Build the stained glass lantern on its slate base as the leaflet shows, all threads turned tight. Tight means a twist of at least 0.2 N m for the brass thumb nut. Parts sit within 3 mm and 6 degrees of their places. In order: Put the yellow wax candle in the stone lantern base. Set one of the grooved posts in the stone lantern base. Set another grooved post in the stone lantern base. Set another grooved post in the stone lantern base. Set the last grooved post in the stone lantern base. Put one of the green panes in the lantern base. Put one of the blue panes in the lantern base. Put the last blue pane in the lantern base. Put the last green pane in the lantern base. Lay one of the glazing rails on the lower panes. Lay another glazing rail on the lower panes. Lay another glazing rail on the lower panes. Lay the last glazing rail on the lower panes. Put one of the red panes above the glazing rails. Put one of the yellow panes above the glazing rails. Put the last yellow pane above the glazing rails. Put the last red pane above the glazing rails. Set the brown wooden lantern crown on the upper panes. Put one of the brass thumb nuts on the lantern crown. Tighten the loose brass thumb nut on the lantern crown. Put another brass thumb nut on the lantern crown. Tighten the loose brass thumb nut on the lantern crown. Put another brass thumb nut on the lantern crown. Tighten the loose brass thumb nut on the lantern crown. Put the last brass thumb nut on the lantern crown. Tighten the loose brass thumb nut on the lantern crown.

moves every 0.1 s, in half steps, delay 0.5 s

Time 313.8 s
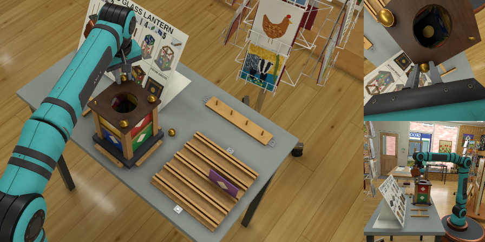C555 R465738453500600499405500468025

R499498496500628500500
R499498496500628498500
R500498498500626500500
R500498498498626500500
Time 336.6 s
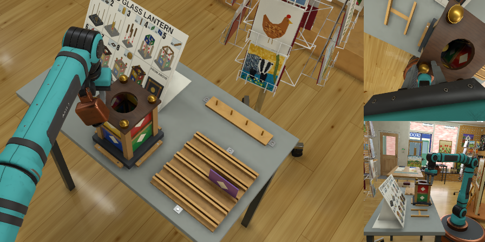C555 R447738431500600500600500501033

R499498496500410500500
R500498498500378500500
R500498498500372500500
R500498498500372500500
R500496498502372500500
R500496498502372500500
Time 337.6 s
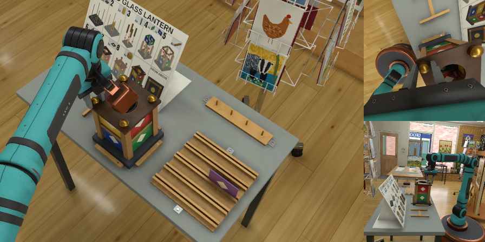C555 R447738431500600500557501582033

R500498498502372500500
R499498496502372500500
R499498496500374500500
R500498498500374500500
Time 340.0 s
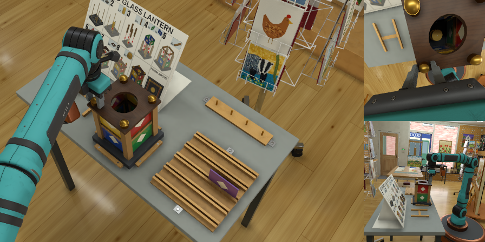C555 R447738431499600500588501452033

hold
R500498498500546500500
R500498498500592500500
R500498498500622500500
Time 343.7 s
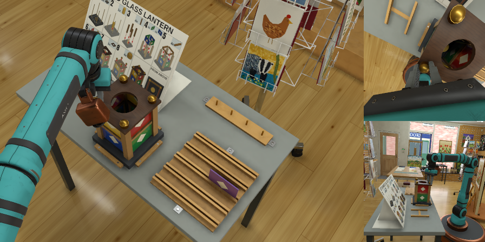C555 R447738431500600500600500500034

R500498498500456500500
R500498498500410500500
R500498498500378500500
R500498498500372500500
R500496498500372500500
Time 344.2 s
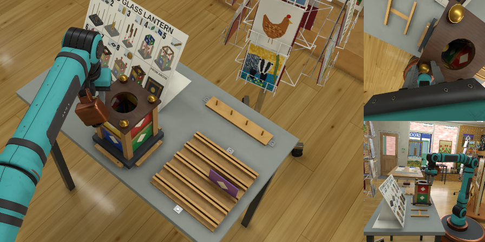C555 R447738431500600500600500501033

R500498498500372500500
R499498496502372500500
R499498496502372500500
R499496496502372500500
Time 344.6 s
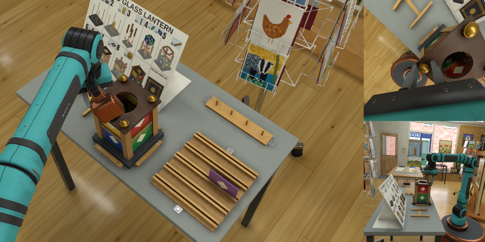C555 R447738431500600500585500553033

R500498498502374500500
R500498498502374500500
R500498498502374500500
R500498498500372500500
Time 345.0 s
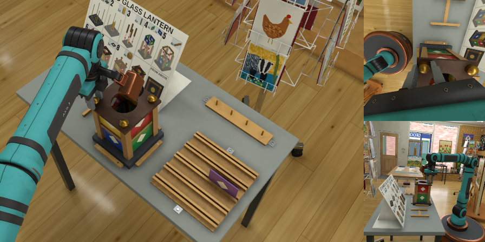C555 R447738431499600500520500598033

R501498498500372500500
R501498498500372500500
R500496498500374500500
R500498498500374500500
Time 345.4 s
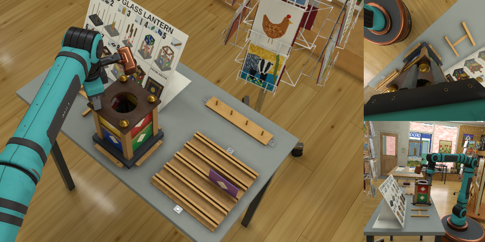C555 R446738431500600500442500582033

R500498498500372502500
R500498498500372502500
R500498498500372502500
R500498498500374500500
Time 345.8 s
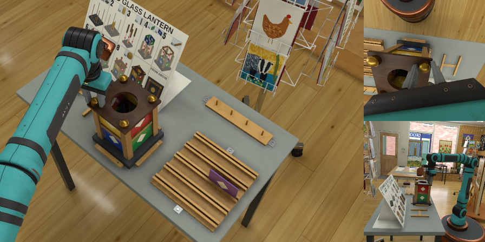C555 R447738431500600500401500514033

R501498498500374500500
R499498496500372500500
R500498498500372500500
R500498498500372500500
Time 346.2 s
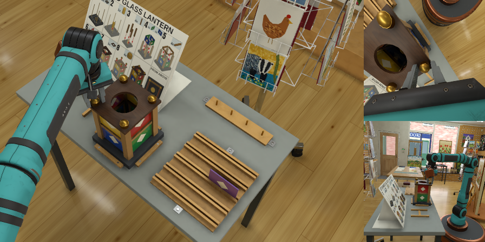C555 R447738431500600500422500437033

R500496498500374500500
R500498498498374499500
R500498498500374498500
R500498498500392498500
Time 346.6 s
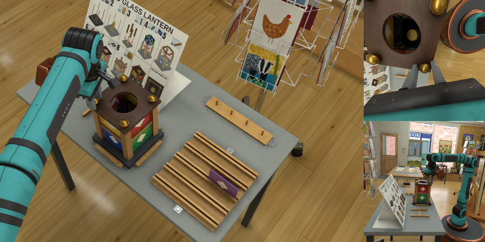C555 R447738431500600501492501400033

R499498496500436500500
R499498496500476500467
R500498498
R500498498500500500500
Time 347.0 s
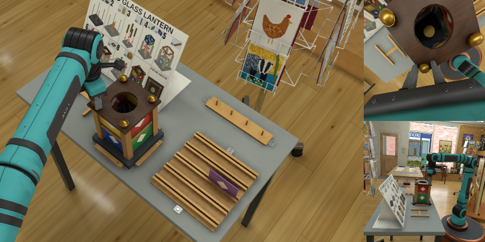C555 R447738431500600500567500426033

hold
R500498498
hold
hold
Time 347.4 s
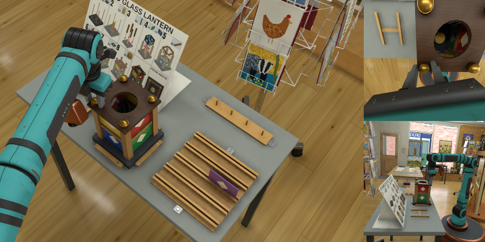C555 R447738431500600500590500457033

hold
R500498498500546500500
R500498498500590500500
R500498498500622500500
R500498498500626500500
R500498498500628500500
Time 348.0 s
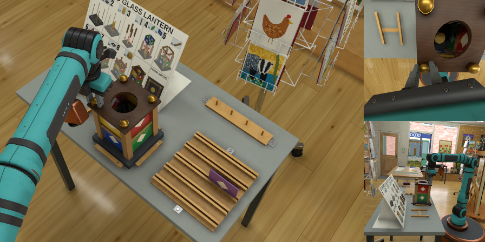C555 R447738431500600500590500457025

R500498498500628500500
R500498498500628500500
R500498498502628500500
R500498498502628500500
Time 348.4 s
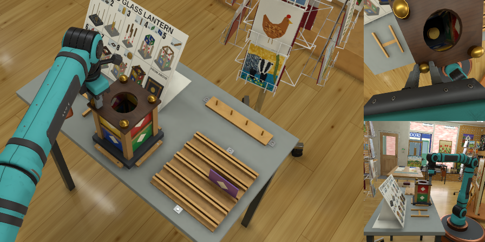C555 R447738431500600500554500416025

R500498498502626500500
R500498500502626500500
R500498500502628500500
R500498500502628500500
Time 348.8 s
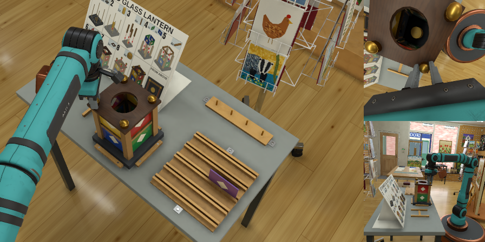C555 R447738431500600499476500403025

R500498500502628500500
R500498500502626500500
R500498500500628500500
R500498498500628498500
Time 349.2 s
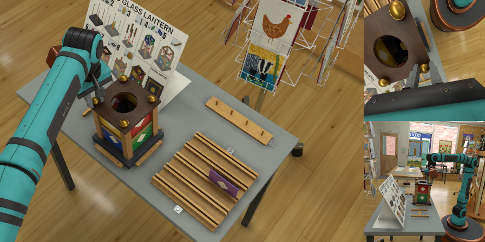C555 R447738431500600500413500451025

R500498498500628498500
R499498496500626498500
R499498496500626500500
R500498498500628500500
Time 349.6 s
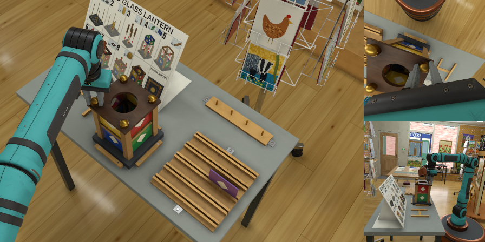C555 R447738431499600500405499530025

R500498498500628500500
R500498498500628500500
R498498499500626500500
R498498499500626500500
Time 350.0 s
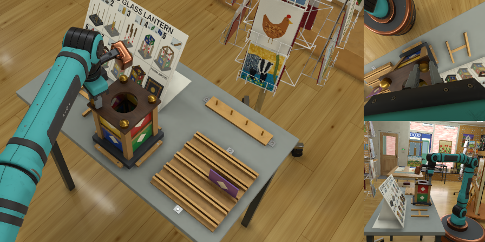C555 R447738431500600500456500590024

R498498500500628500500
R500498500500628500500
R500498500500628500500
R500498500500606502500
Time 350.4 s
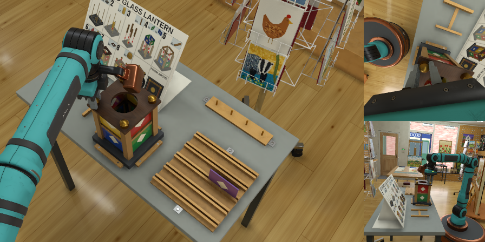C555 R447738431500600500536500593024

R500498500500564502500
R500498500500524502510
R500498500500504500509
hold
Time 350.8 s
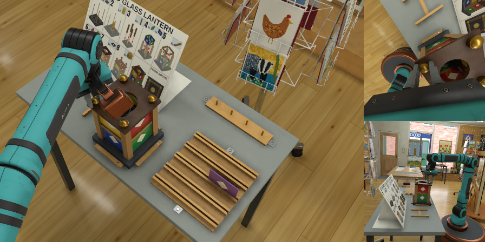C555 R447738430500600500592499538024

hold
hold
hold
R500498498500454500500
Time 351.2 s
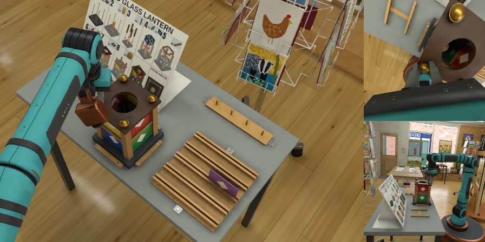C555 R447738431500600500600500500034

R500498498500410500500
R500498498500378500500
R500498498500374500500
R500496498500372500500
R500496498500372500500
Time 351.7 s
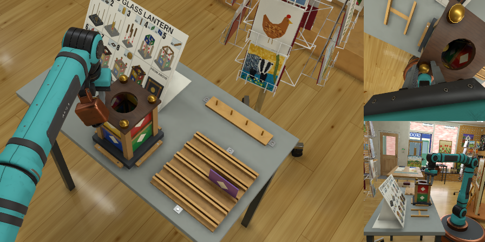C555 R447738431500600500600500501033

R499498496502372500500
R499498496502372500500
R499498496502372500500
R500498498500372500500
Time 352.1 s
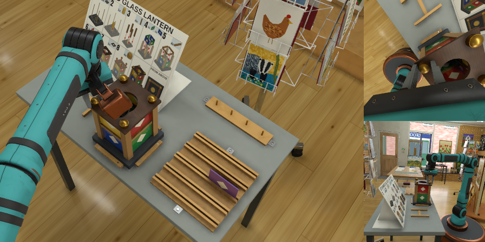C555 R447738431500600500573500569033

R500498498500374500500
R500498498500374500500
R500498498502374500500
R500498498502372501500
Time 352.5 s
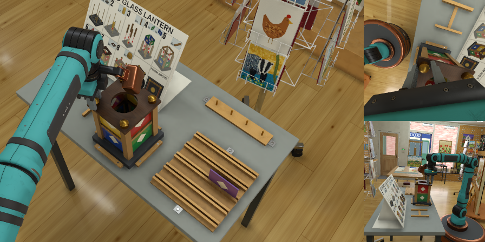C555 R447738431500600500499500600033

R501498498500372502500
R501498498500372500500
R500498498500374500500
R499496496500374500500
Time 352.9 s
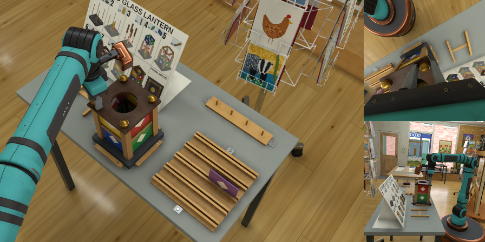C555 R447738431500600499427501568033

R499496496500372502500
R500498498500372500500
R500498498500372500500
R500498498500374500500
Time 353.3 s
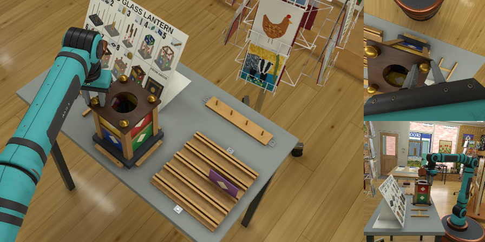C555 R447738431500600500400500493033

R500498498498374500500
R500498498498372500500
R500498498500372500500
R500498498500372500500
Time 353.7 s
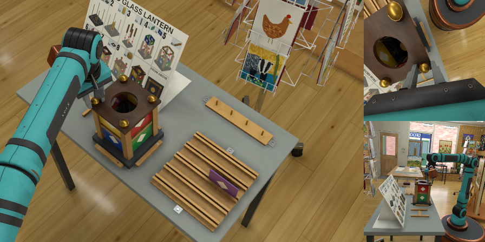C555 R447738431500600500436501423033

R501498498500374500500
R500498498500374500500
R500498498500394500500
R500498498500436498500
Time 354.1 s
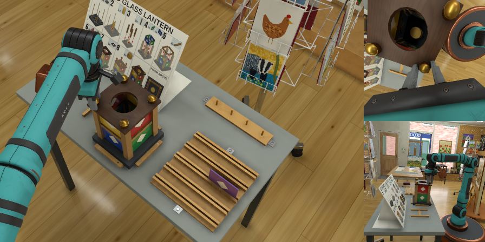C555 R446738431500600500513500401033

R500498498500474498467
hold
hold
hold
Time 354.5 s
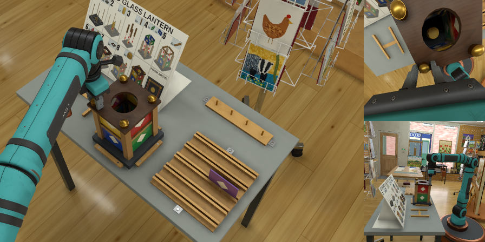C555 R447738431499600501580501440033

hold
hold
R499498496500546500500
R499498496500592500500
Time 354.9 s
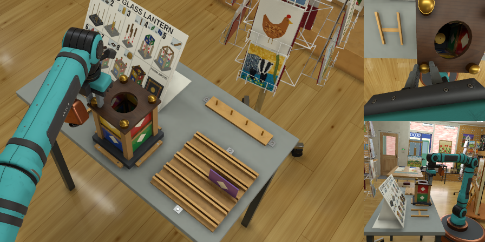C555 R447738431500600500590500457025

R500498498500624500500
R500498498500628500500
R500498498500628500500
R500498498500626502500
R500498498500626502500
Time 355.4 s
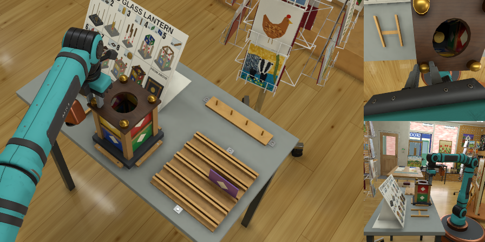C555 R447738431500600500577500436025

R500498498500628500500
R500498498500628500500
R498498499502628500500
R498498500502628500500
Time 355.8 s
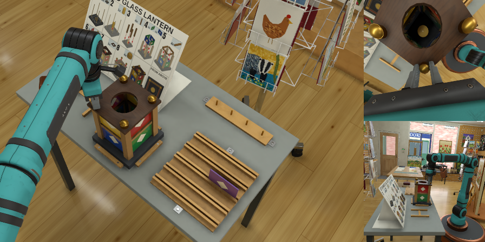C555 R447738431500600500506500400025

R500498500502628500500
R500498500502626500500
R500498500502626500500
R500498500502628500500
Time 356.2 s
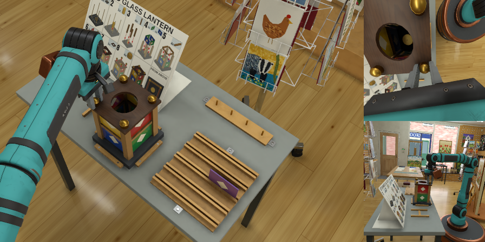C555 R447738431500600499431500427025

R500498500501628498500
R500498500500628498500
R500498500500626498500
R502498500500628498500
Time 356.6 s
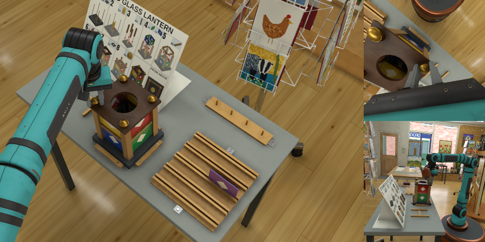C555 R447738430500600500400500500025

R502498500501628498500
R502498500500628498500
R502498500500626498500
R502498500500626498500
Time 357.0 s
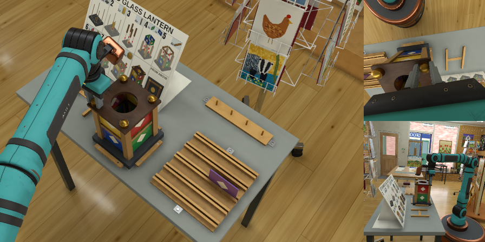C555 R446738431499600500431500573025

R502498500500628498500
R501498498500628500500
R501496498500628500500
R501496498500628500500
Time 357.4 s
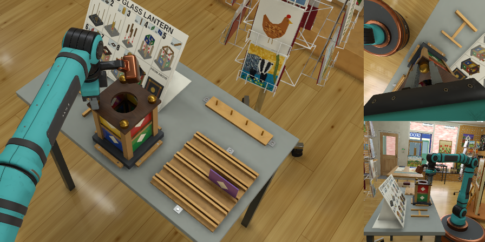C555 R446738431499600500506500600025

R501496498500628500500
R501496498500606500500
R501496498500564500500
R501496498500524500510
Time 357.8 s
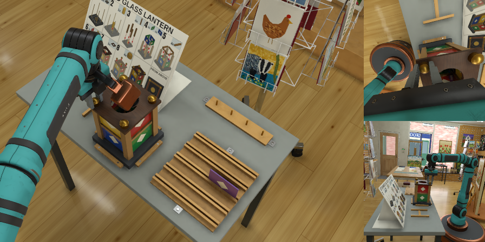C555 R446739431500600500577500564025

R501496498500504500508
hold
R499498496
hold
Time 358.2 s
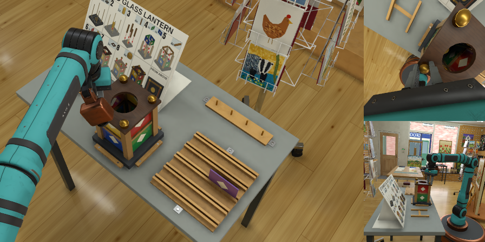C555 R447739431500600500600500502025

hold
R500498498
hold
hold
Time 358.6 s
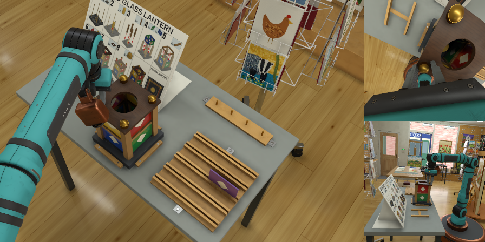C555 R447738431500600500600500500033

R500498498500456500500
R500498498500412500500
R500498498500380500500
R500498498500376500500
R500498498500374500500
R500498498500374500500
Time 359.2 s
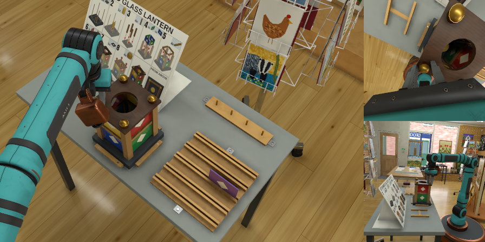C555 R447738431500600500600500507033

R500498498502374500500
R499496496502376500500
R499496496502376500500
R499498496502376500500
